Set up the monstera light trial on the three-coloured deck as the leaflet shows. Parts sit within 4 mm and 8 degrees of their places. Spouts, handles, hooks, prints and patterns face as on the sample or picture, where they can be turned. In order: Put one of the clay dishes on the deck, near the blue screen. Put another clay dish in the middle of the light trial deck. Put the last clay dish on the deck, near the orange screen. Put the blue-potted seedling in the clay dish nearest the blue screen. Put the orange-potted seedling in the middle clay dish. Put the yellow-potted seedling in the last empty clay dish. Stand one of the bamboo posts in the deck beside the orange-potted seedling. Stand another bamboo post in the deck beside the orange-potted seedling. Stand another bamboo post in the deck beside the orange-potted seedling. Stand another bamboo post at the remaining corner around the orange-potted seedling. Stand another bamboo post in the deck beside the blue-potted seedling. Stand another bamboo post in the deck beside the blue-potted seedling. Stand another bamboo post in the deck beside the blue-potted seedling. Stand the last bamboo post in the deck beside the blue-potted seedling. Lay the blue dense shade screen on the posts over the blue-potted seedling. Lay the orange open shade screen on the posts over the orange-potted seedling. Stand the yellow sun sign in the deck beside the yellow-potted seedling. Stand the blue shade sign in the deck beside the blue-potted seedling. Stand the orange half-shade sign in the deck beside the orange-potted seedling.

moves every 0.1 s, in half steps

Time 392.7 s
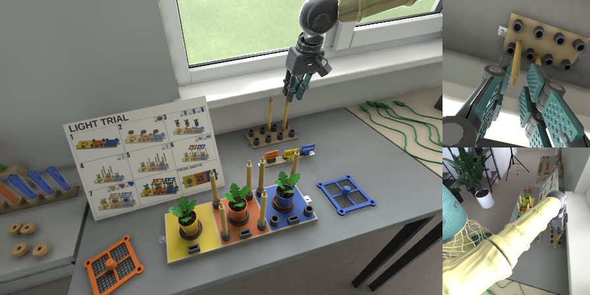C541 R551583407494597525403500476020e667497361

R496532508e492518506
R497526507e489514505
R499518503e495510503
R500508500
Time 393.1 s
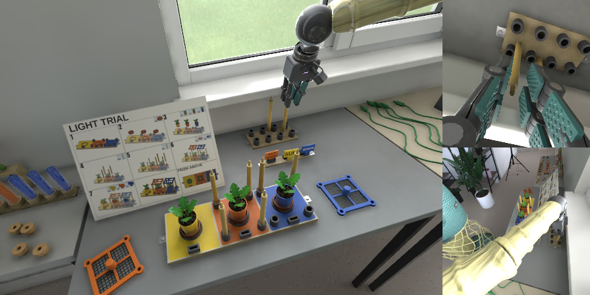C541 R551589409494597525403500476020e666501362

hold
hold
hold
R499498498499498498480
hold
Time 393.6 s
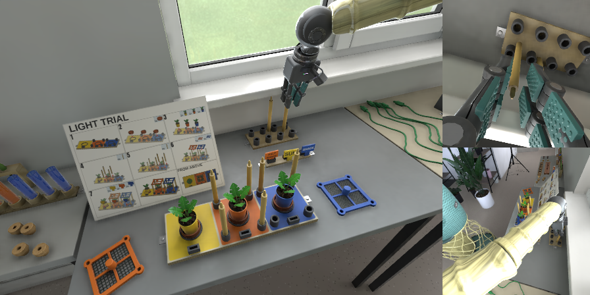C541 R551589409494597525403500476018e666501362

R499500498500500500500
hold
hold
hold
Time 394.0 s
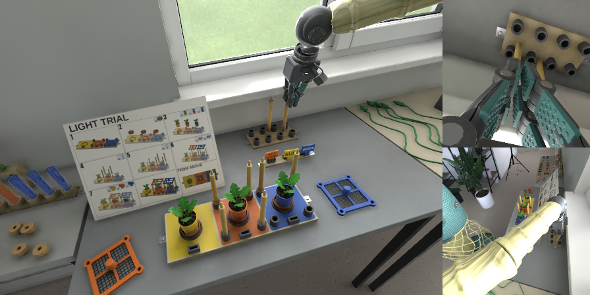C541 R551589409494597524403500476004e666501362

R500492500
R500478500
R499460498
R498446494
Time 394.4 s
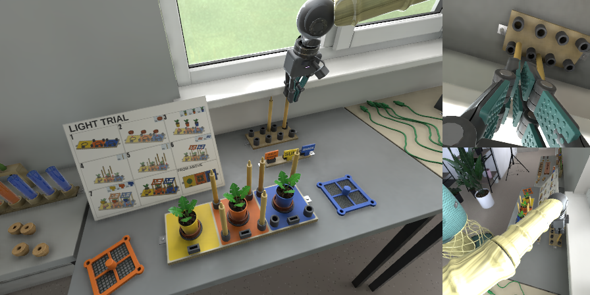C541 R551584409494597525403500476004e666499362

R491440475e506480494
R482438447
R477448422
R470458404e490470492
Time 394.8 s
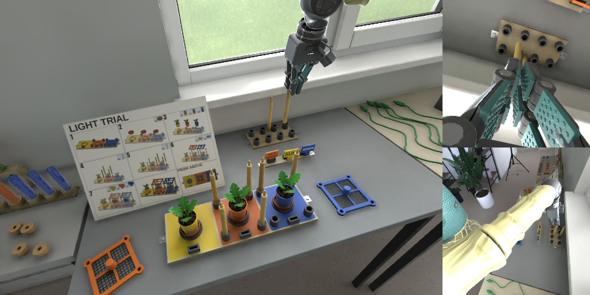C541 R547572396494597525403500476004e667492360

R469472398e487476494
R469480398e479476494
R470482400e475474495
R469480398e472474494
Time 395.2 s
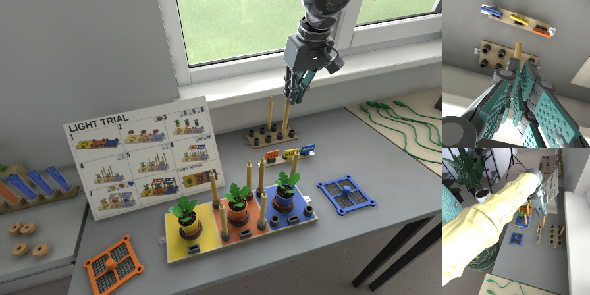C541 R541567374494597525403500476004e663487359

R470478397e470474494
R469480396e464474493
R470480400e461472492
R469480398e456470491
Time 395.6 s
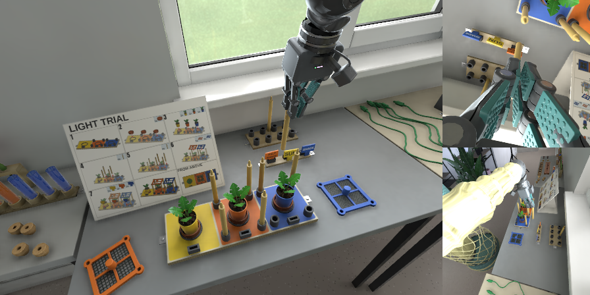C541 R535563352494597525403500476004e655481357

R469478398e452470489
R469478398500500500500e448470486
R469482398e444470484
R470484400e441470484
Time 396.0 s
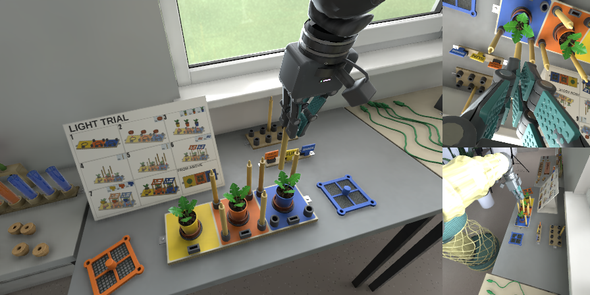C541 R529559332494597526403500476004e643474354

R473508408e439482488
R475546423498500501500e436502494
R484578446e445522503
R491588472e456534510
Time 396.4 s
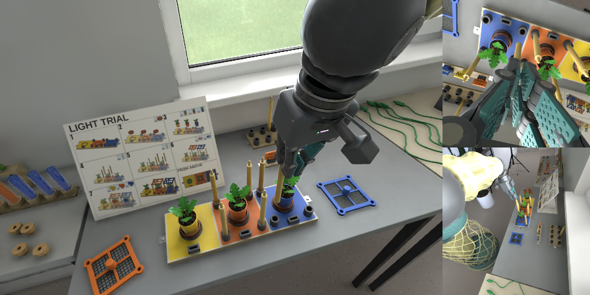C541 R524570315494597525403500476004e630473352

R498578487e469536511
R499554496e481528508
R499528498
R499510498
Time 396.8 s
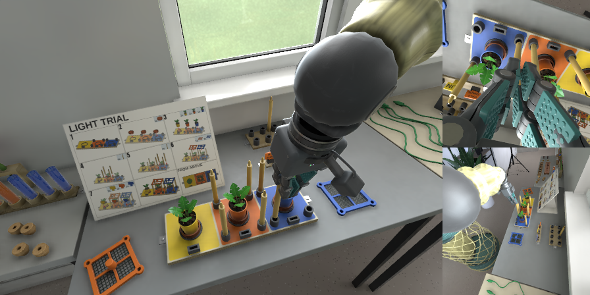C541 R524580314494597525403500476004e625479354

hold
hold
hold
R501506502
R501512502499500498500
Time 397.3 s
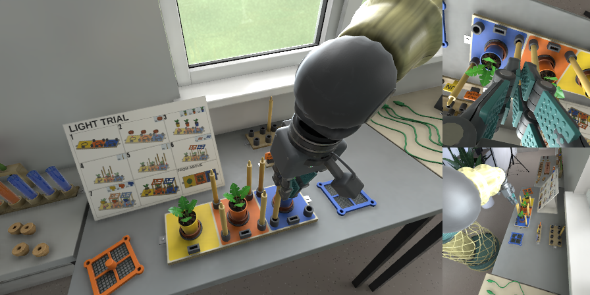C541 R524581314494597525403500476004e625479354

R500516500
R500516500
R500518500
R502524499e498518508
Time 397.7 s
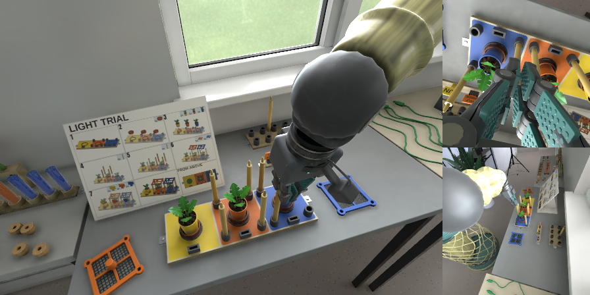C541 R524584314494597524403500476004e623481354

R500532500
R499538503
R499536503
R499532503498500501500
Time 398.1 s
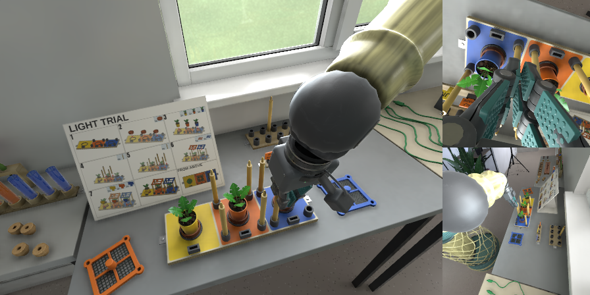C541 R524588314494597525403500476004e622483355

R501530502
hold
hold
R502514499
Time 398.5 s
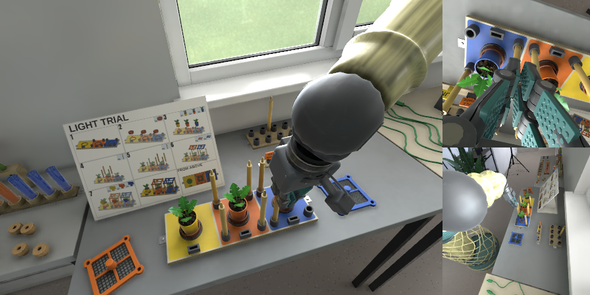C541 R524588314493596526403500476004e622483355

R502502499e508508504
R502498499
hold
hold
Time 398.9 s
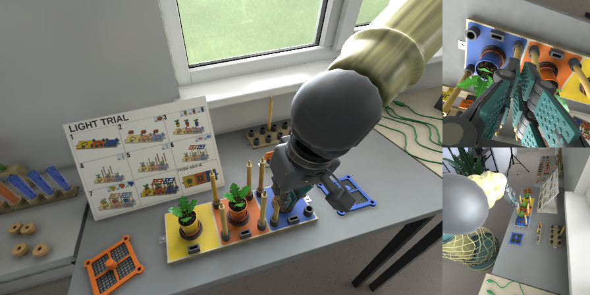C541 R524588314494597524403500476004e623484355

hold
R499498498499500498514
hold
R500498500500500500500
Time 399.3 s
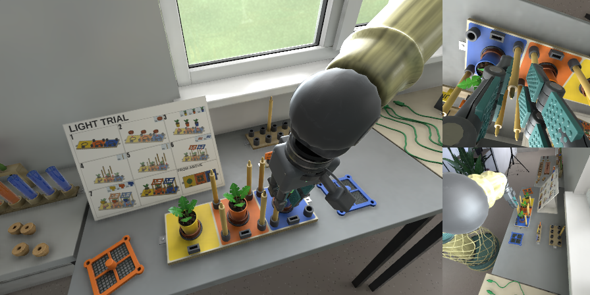C541 R524588314494597524403500476020e622483355

hold
R500496500
R501482494
R502468496
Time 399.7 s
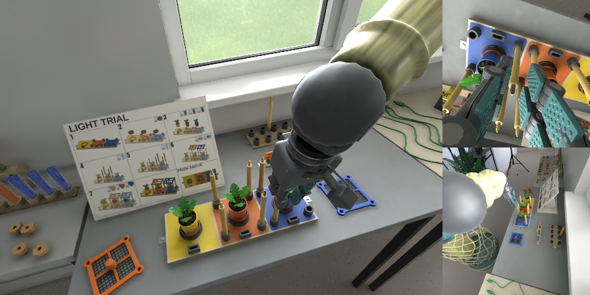C541 R524585313494597524403500476020e623482355

R509456528e537486502
R514454565e560492508
R518468593e567502511
R519484605e565512512
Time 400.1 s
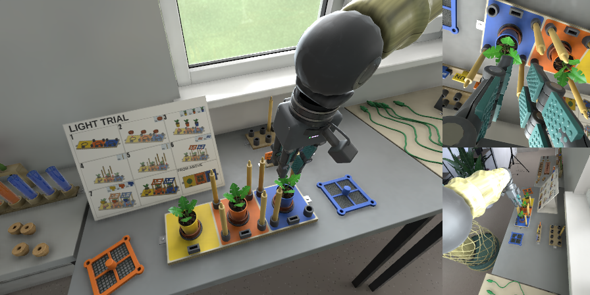C541 R527578326494597524403500476020e634480356

R516494607e558518512
R516498607e550518510
R517502609e544518509
R517504606e539520508
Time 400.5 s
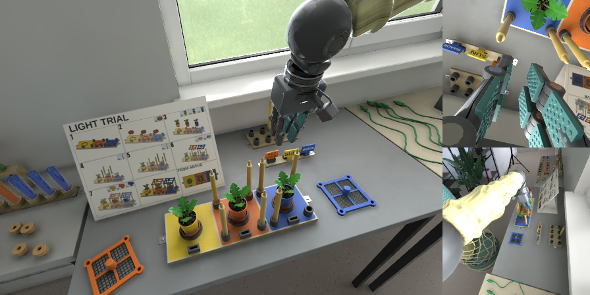C541 R530577352494597523403500476020e646484359

R516504604e533520507
R516504607e528518506
R517506609e523520506
R516506607e519522507
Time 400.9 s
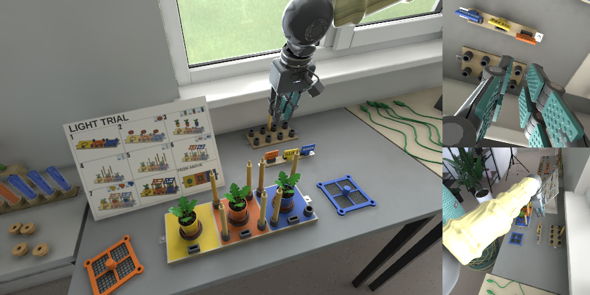C541 R534579376494597523403500476020e653489360

R515504605503500501500e513520506
R513506604e509520506
R514508601e504522507
R513510592e499520506
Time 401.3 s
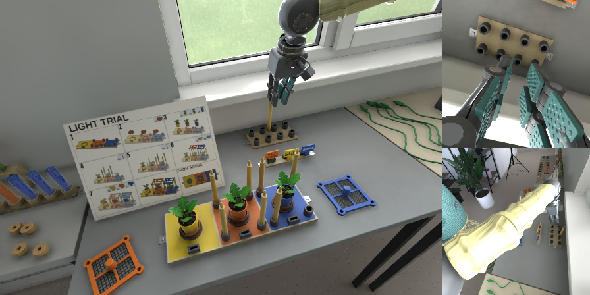C541 R537580399494597524403500476020e655494361

R510510565e493514504
R504510538e495510503
R498504516e494504502
Re496502501
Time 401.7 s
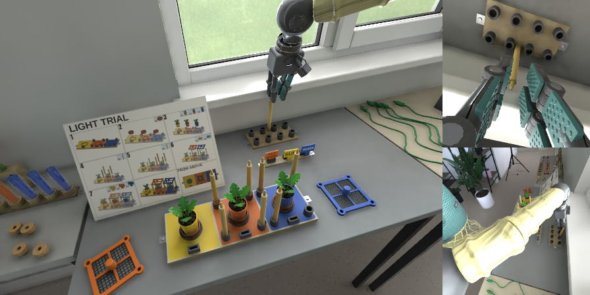C541 R538582407494597524403500476020e654496362

R499498498
hold
R499500498
R498508501
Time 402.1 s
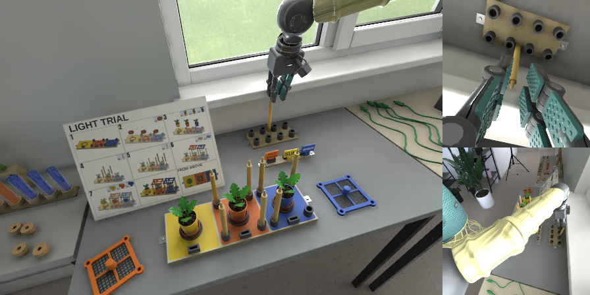C541 R538582407494597524403500476020e654496362

R498518504502500499500
R497526507
R497532507
R499528506e492518506
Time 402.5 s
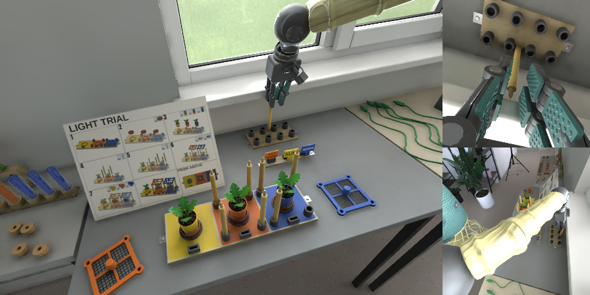C541 R538588408494597525403501476020e652498363

R499518503e498514504
Re501506502
R500502500
hold
hold
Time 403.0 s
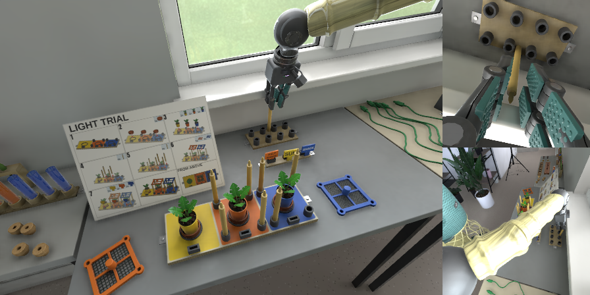C541 R538590409494597525403500476020e652500363

R499500498500502500480
hold
hold
hold
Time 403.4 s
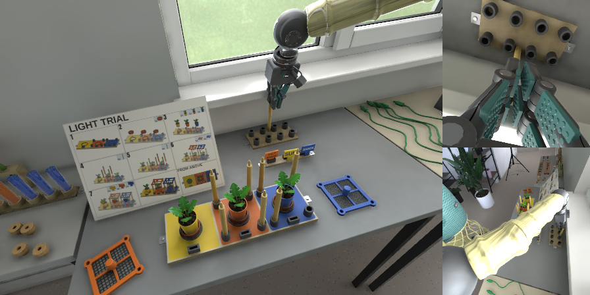C541 R537590409494597525403500477004e652500363

hold
R501496494503498501500
R502494489508498502500
R502482489508500502500
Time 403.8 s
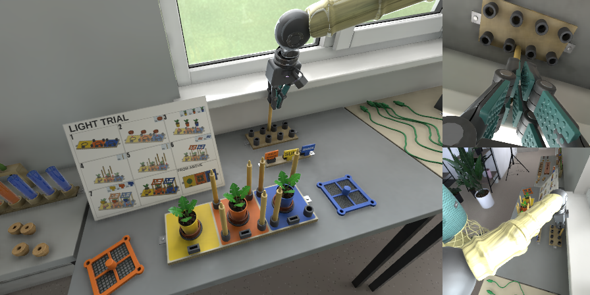C541 R538590408493596527403500476004e653499363

R502466489506502501500
R502454482
R504450466e520482494
R508454440
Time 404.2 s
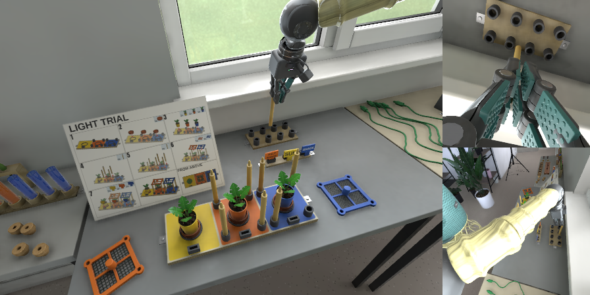C541 R539581403493595530403500476004e656494362

R512466413497500499500
R515476399e527474490
R515484396e523482492
R515492396496500498500e517486493
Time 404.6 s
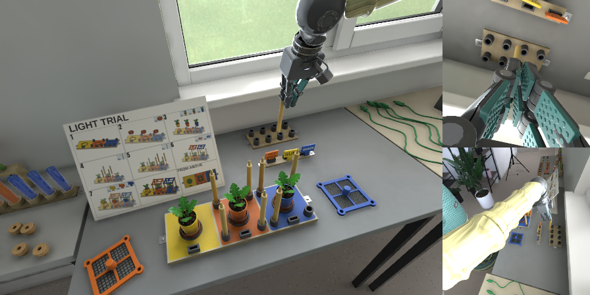C541 R542575383493595530403500476004e662489359

R515496396e513486494
R515496396e508486494
R514498395497500499500e504486495
R514498395e498484494
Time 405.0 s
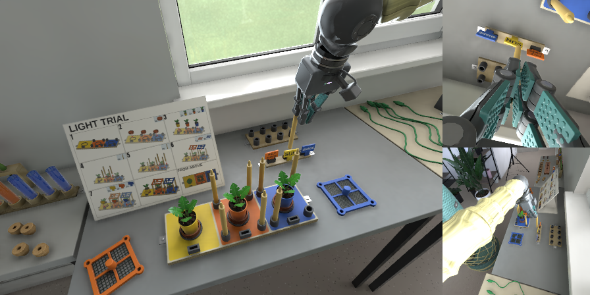C541 R546574361493596528403500476004e664486358

R513498396496500498500e492484496
R513498396e485484496
R510498395497500499500e481482496
R506498393497500499500e473478496
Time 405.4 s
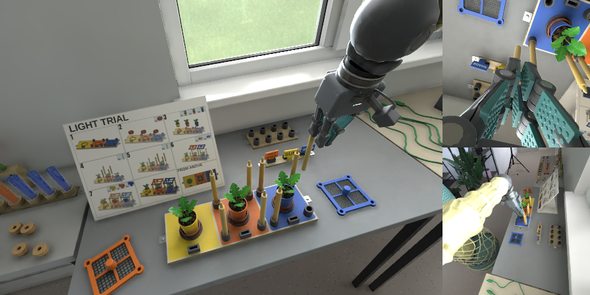C541 R549574338494596527403500476004e662482357

R502498398e461480495
R490510413497500499500e448488498
R480524429e441496501
R482532459497500499500
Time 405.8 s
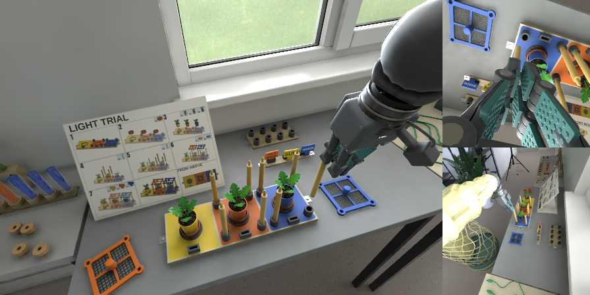C541 R548575321494596526403500476004e651479356

R493530486497500499500
R499516498
hold
hold
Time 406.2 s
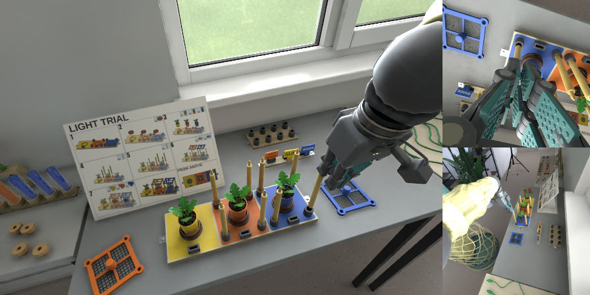C541 R547580318494597525403500476004e648480357

R500506500
R500514500497500499500
R500516500
R500514500
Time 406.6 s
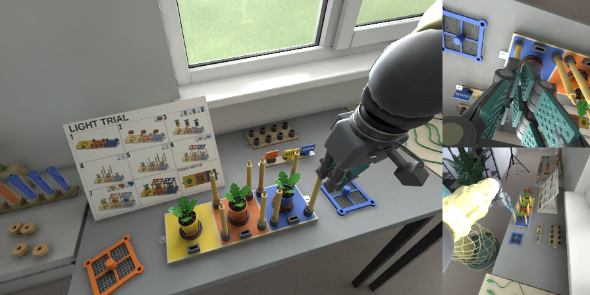C541 R546582318495597524403500476004e648482357

R500520500
R500526500e490518507
R500530500e491522508
R498536501
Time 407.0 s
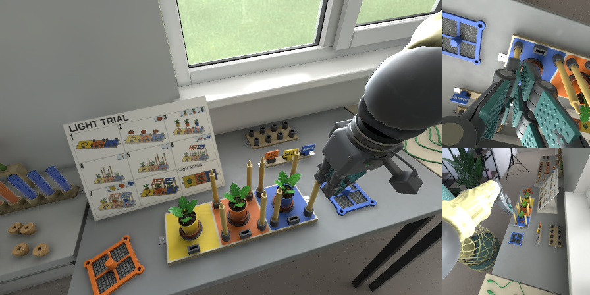C541 R546586318494597524403500476004e646484358

R499536503
R499530503
R501528502
hold
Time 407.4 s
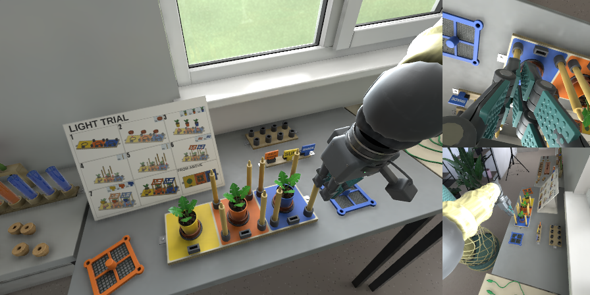C541 R546589318493596526403500476004e645485359

hold
R502512499
R501500497
R501498497
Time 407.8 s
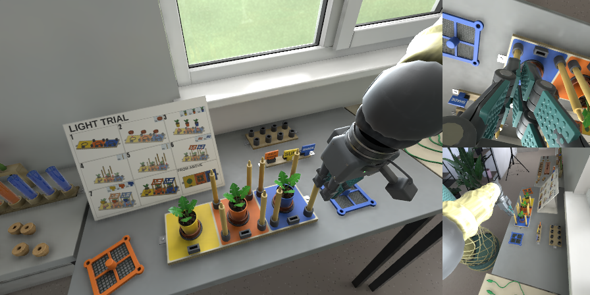C541 R546589318494597525403500476004e645484358

hold
hold
hold
R500498500500500500527
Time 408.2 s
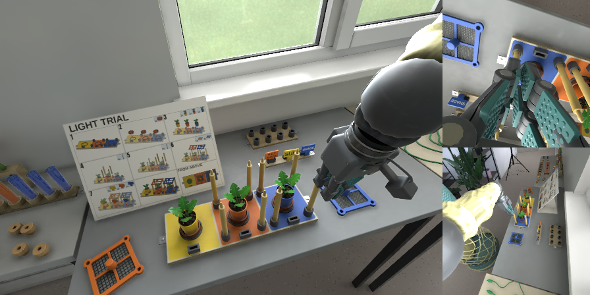C541 R546589318494597524403500476004e645484358

hold
hold
hold
R499496498
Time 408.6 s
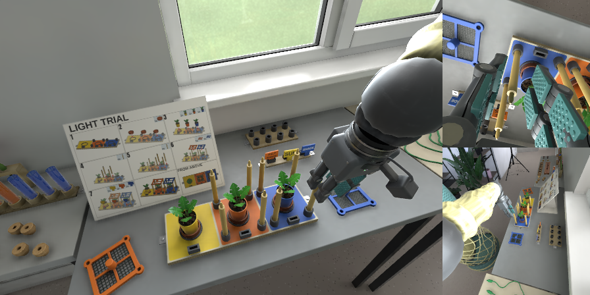C541 R546589318494597524403500476033e645484358

R501484494e504498499
R506470494e515492497
R527456508494500499500e552490495
R551454526489500498500e592496494
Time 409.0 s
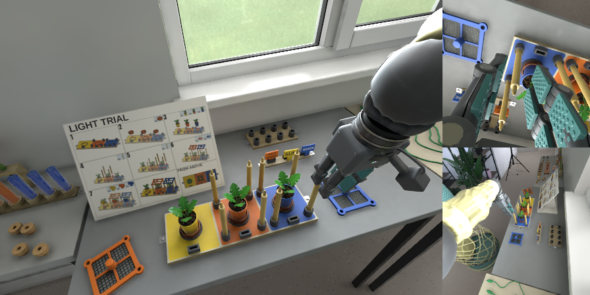C541 R549583318495597523403500476033e651483358

R570474547488500496500e614516499
R579502561488500496500e619536498
R574528564486500497500e610548497
R567544559488500496500e593552496
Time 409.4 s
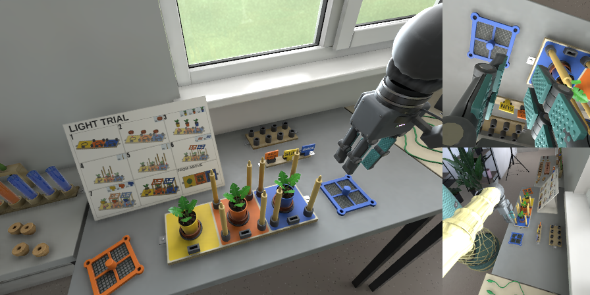C541 R564582330496599513403499476033e676489357

R558566548488500496500e564556499
R543582536488500496500e543550503
R528590525488500496500e514546507
R515584512491500497500e495542511
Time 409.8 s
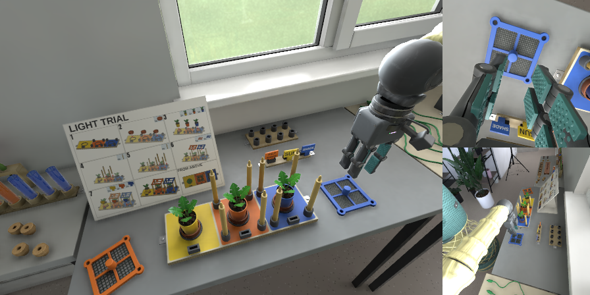C541 R574599338499600503403500476033e686501358

R507564503493502497500e489528509
R502540499e490520507
R500516500498500501500e494510502
R500504500e497502499
